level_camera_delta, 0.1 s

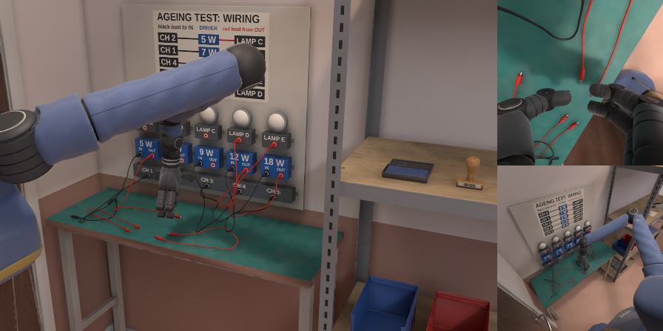R -272 734 1670, -8 100 1, -10 1 -99, 25, tips 0 -24 158, 15 23 160, -15 23 160. Base. Camera 817, 0 32 95, 100 0 0

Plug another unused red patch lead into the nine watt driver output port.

R504510499500500500495t500503500i500499500m500499500 B500500500
